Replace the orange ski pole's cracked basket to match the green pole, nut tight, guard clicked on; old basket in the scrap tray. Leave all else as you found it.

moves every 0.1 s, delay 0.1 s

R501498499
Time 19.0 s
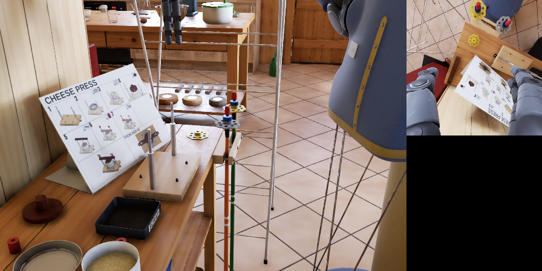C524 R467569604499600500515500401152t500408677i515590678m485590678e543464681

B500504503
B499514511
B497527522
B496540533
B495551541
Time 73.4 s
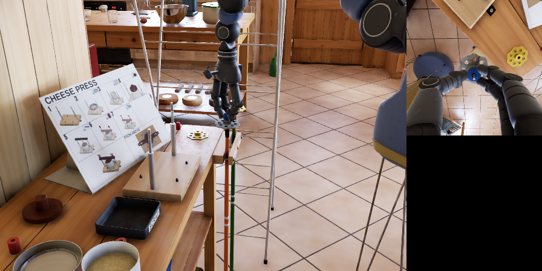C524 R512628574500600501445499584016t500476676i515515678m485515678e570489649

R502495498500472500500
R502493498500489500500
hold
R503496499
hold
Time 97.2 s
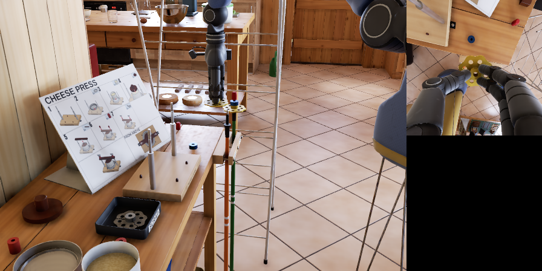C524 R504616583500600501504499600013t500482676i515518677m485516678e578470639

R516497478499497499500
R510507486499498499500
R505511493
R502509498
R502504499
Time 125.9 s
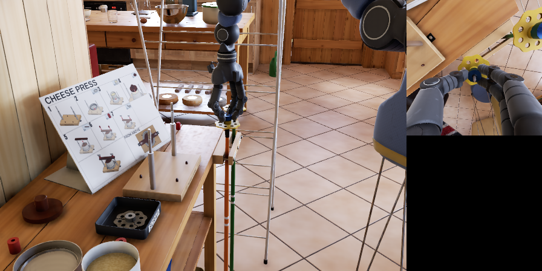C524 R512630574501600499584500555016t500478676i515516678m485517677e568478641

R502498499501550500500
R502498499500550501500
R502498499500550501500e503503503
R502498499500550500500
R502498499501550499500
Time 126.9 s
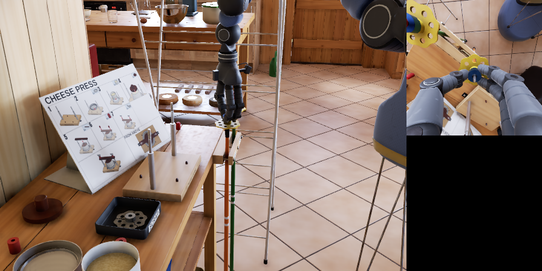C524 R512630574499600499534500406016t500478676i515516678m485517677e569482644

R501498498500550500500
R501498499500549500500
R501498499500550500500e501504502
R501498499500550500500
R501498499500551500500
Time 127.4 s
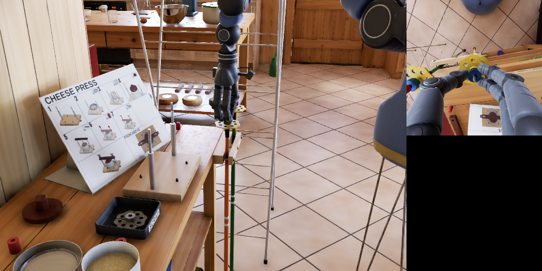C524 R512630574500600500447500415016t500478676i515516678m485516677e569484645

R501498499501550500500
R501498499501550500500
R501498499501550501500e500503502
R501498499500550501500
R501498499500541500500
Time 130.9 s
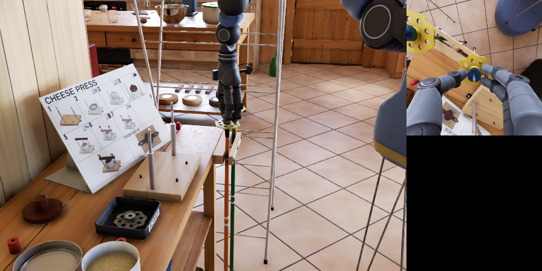C524 R512630574500600500539500408030t500473677i515525678m485526678e569482644

R501499500500450500500
R501498499500450500500
R502499499500450500500
R502498500499450500500
R501498500499450500500e500496497
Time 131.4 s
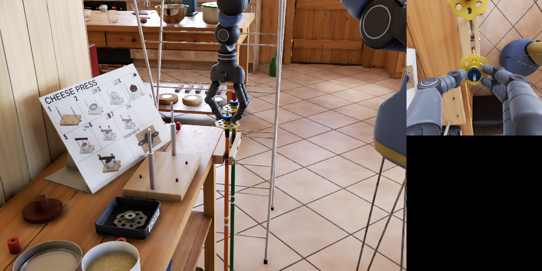C524 R512630574500600500597500474030t500473677i515525678m485526678e568480643

R501498499500450500500
R501499499500450501500
R501499499500450500500
R501498500499450500500
R501498500499450500500e500496496
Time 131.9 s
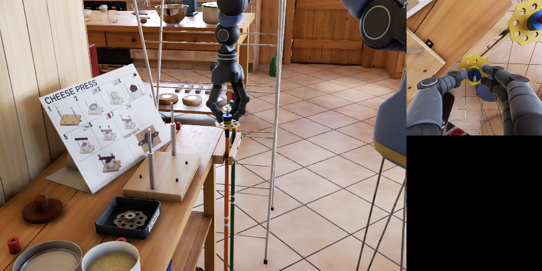C524 R512630574501600500580500560030t500473677i515525678m485526678e568478641

R501498499500450500500
R502499499500450500500
R501499499499450500500t500503500i500497500m500498500
R501498500499450500500t500505500i500495500m500496500
R501498500500450500500t500505500i500495500e498495496
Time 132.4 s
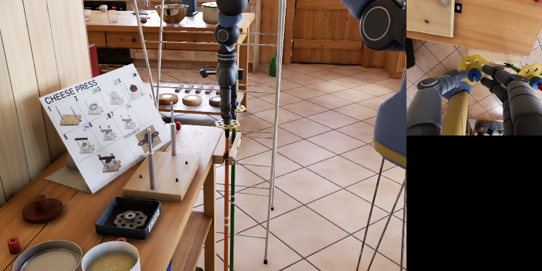C524 R512630574501600500503500600029t500473677i515525678m485525678e567476639

R502498499500451500500t500500499i500495500m500496501
R502499499500450500500t500499500i500495500m500496501
R501499500499456500500i500495500m500496500
R501499500499474500500i500498500m500494500
R501498499500491500500t500506498i500496498m500496498
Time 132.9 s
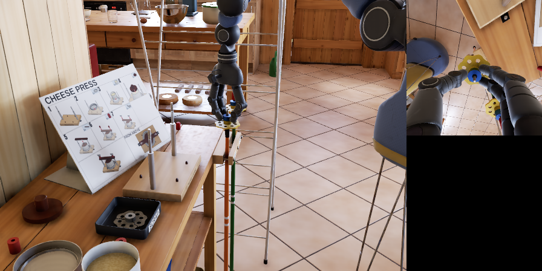C524 R512630574501600501425500567022t500474677i515519679m485520679e566474637

Rt500514495i500491496m500492497
R501498499500506500500t500519493i500486495m500488495
R501498499500524501500t500514495i500490496m500491496e501502502
R501498499500541501500i500489496m500490496
R501498499500549500500t500515495i500489496
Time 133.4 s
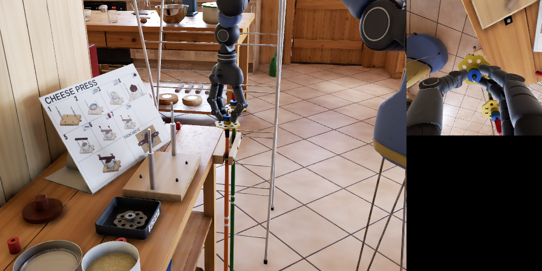C524 R512630574500600501430500571019t500476676i515518678m485518678e566474637

R501498500500551500500t500516494i500487496m500488496
R501498500501550500500t500518493i500486495m500487495e501504503
R501498499501549500500t500519492i500485494m500486494
R501498499501550500500m500486495
R501498500500550501500
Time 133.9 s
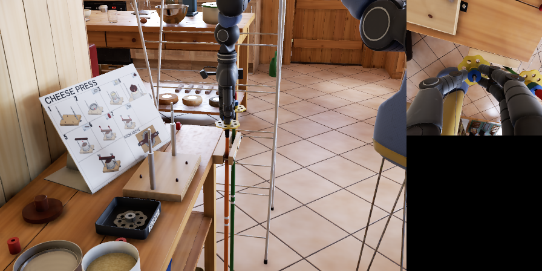C524 R512630574501600500511500599018t500477676i515518678m485518678e567476639

R502498500500550501500e502505505
R502498500500550500500
R501498499500550500500
R501498499501550500500
R502498499501550500500
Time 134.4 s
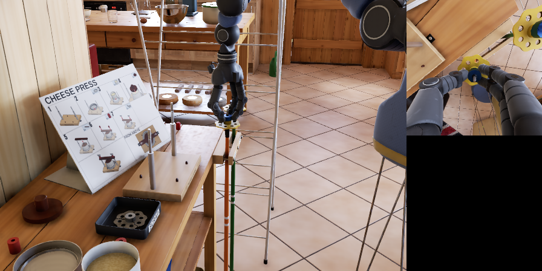C524 R512630574500600499584500554018t500477676i515518678m485518678e568479641

R502498499500550500500e502504503
R502498499500550500500
R502498499500550500500
R502498499501550500500
R502498499501550500500
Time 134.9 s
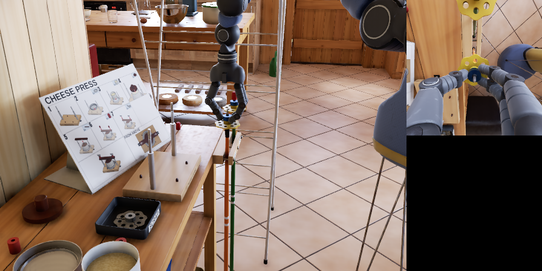C524 R512630574500600499594500466018t500477676i515517678m485517678e569481643

R502498499501550500500e500503502
R502498499500550500500
R502498499500550501500
R501498499500550500500
R501498499501551500500
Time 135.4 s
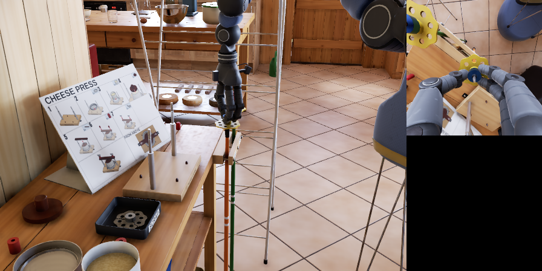C524 R512630574499600499533500406018t500477676i515517678m485517678e569483645

R501498499501550500500e498503501
R501498499501550500500
R501498499500550500500
R501498499500550501500
R501498499500550501500
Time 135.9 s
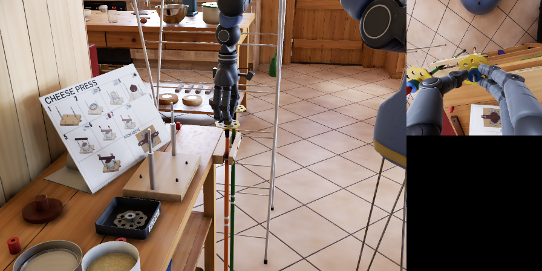C524 R512630574500600500446500416018t500477676i515517678m485517678e569485646

R501498499501550500500e498503501
R501498499501550500500
R501498499500550500500
R501498499500547500500
R501498499500530500500
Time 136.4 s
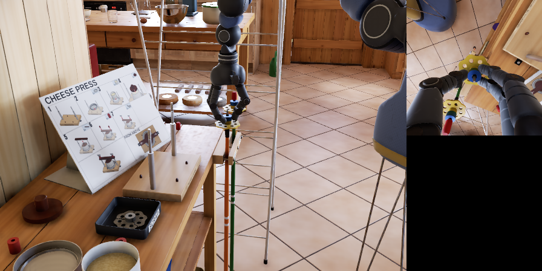C524 R512630574500600501401500490018t500477676i515517678m485517678e569487647

R501498499500512500500
Rt500517494i500487495m500489496
Rt500513495i500490496m500491497
hold
hold
R501497499
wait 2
Rt500510496i500492497m500493497
Rt500504499i500497499m500498499
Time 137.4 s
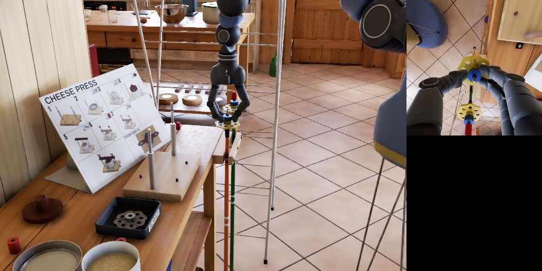C524 R512630574500600500401500517020t500475676i515518678m485518678e569488647

Rt500499500i500501500m500501500
Rt500498500i500502500m500502500
Rt500497500i500503500m500503500
Rt500497500i500503500m500503500
hold
Rt500500499i500505500m500504500
R502499499500496500500t500502500m500504500
R502499499500480500500e499497498
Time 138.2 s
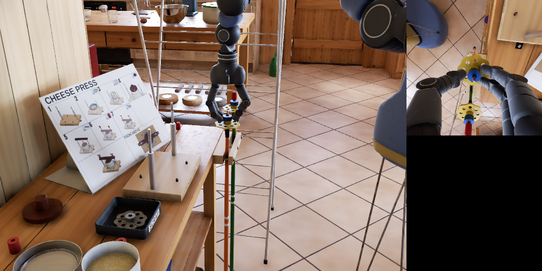C524 R512630574500600500401500517029t500472676i515523678m485523678e569487647

R501498499500462500500t500501500
R501498500500451500500
R502499500500450500500
R502499500500449500500
R501498499500450500500e500497498
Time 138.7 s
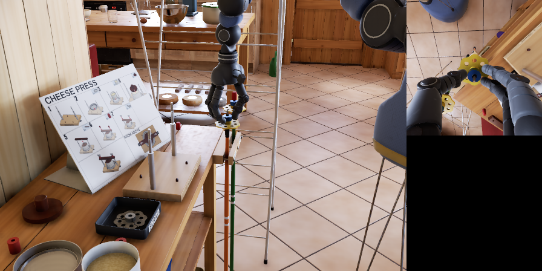C524 R512630574500600501415500447030t500473676i515526678m485526678e568486646

R501498499500450500500
R501499499499449500500
R501499499499449500500
R501498500500450500500e500496498
R502498500500450500500
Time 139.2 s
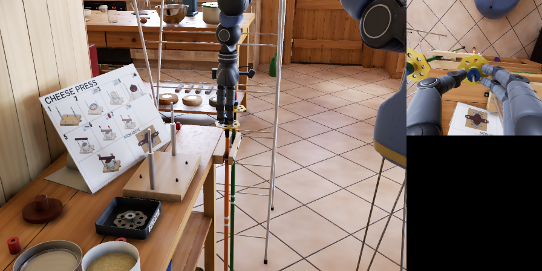C524 R512630574499600500490499400030t500473676i515526678m485526678e569484645

R502498499500450500500
R501499499500449500500
R501499500500450500500e499496497
R501499499499450500500
R501498499499450500500
